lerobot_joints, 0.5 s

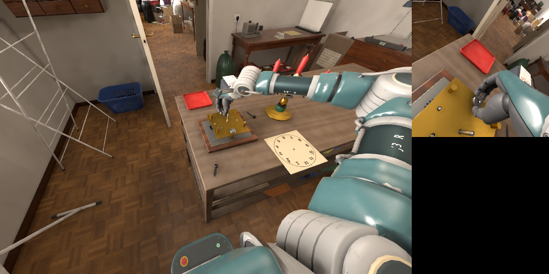R joints 114 65 -123 105 -107 48 -138, 579 -280 930, -1 0 -100, 100 9 -1, 18, tips 14 30 125, 23 64 125, 6 63 125, -10 43 55, -22 42 51. Torso joints 637. Base. Head -20 50. Camera 125 -33 1353, 60 -22 -77, -34 -94 0
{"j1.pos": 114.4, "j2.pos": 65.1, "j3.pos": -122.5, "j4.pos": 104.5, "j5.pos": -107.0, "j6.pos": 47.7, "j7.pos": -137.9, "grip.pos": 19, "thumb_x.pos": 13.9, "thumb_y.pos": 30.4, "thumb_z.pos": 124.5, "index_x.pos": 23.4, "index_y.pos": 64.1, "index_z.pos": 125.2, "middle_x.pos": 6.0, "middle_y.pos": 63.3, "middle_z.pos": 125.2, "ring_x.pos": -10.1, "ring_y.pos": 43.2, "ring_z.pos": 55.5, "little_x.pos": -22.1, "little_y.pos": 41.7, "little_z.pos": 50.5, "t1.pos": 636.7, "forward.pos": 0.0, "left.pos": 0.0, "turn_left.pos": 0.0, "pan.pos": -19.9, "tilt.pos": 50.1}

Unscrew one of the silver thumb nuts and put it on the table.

{"j1.pos": 114.4, "j2.pos": 65.1, "j3.pos": -122.4, "j4.pos": 104.5, "j5.pos": -106.9, "j6.pos": 47.6, "j7.pos": -138.0, "grip.pos": 32, "thumb_x.pos": 14.7, "thumb_y.pos": 22.3, "thumb_z.pos": 124.5, "index_x.pos": 23.5, "index_y.pos": 70.9, "index_z.pos": 125.2, "middle_x.pos": 6.0, "middle_y.pos": 70.6, "middle_z.pos": 125.4, "ring_x.pos": -10.1, "ring_y.pos": 42.2, "ring_z.pos": 57.5, "little_x.pos": -21.1, "little_y.pos": 40.7, "little_z.pos": 52.5, "t1.pos": 636.8, "forward.pos": 0.0, "left.pos": 0.1, "turn_left.pos": 0.0, "pan.pos": -19.9, "tilt.pos": 50.0}
